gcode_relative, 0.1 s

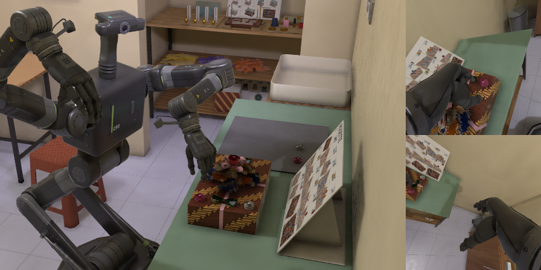R 353 -485 481, 0 0 -100, 100 0 0, 96, tips 15 -12 123, 21 106 124, 4 106 125, -13 107 122, -28 104 102. L 482 -132 149, 0 0 -100, -90 43 0, 24, tips 15 -20 124, 15 -74 125, 7 -43 74, -10 -41 65, -22 -39 59. Base. Camera 1149 -1321 977, -43 78 -45, 87 49 1

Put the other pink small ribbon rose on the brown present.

T2 G91 G1 X7.2 Y19.8 Z14.3 A0.0 B0.0 C-0.2 S23.7
